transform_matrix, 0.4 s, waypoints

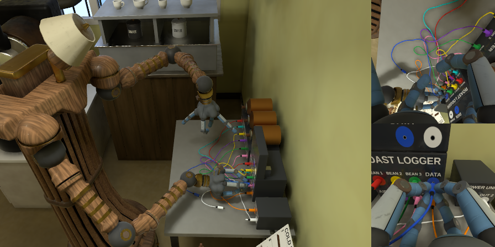R 834 124 110, 94 30 -18, 10 -72 -69, 8, tips 0 -19 178, 16 0 178, 2 9 180, -10 0 178. L 597 330 252, 9 -1 -100, 8 100 0, 23, tips 0 21 162, 146 0 157, 0 -21 163, -145 0 159. Base. Camera 915 -870 1328, -27 72 -64, 95 31 -5
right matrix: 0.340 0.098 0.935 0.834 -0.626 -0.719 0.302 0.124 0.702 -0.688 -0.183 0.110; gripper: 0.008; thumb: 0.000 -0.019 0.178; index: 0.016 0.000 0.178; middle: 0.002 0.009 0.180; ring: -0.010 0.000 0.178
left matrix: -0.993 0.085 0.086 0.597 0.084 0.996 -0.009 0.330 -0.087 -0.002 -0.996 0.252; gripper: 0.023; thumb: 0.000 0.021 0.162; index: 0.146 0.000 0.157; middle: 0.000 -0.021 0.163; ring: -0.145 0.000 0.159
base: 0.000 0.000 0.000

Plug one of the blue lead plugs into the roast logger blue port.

right matrix: 0.336 0.100 0.937 0.843 -0.629 -0.716 0.302 0.126 0.701 -0.691 -0.177 0.103; gripper: 0.000; thumb: 0.000 -0.006 0.171; index: -0.005 0.000 0.165; middle: 0.000 -0.016 0.163; ring: 0.013 0.000 0.164
left matrix: -0.993 0.085 0.087 0.597 0.084 0.996 -0.010 0.330 -0.087 -0.002 -0.996 0.252; thumb: 0.000 0.021 0.163; index: 0.147 0.000 0.157; ring: -0.146 0.000 0.157
base: 0.000 0.000 -0.001
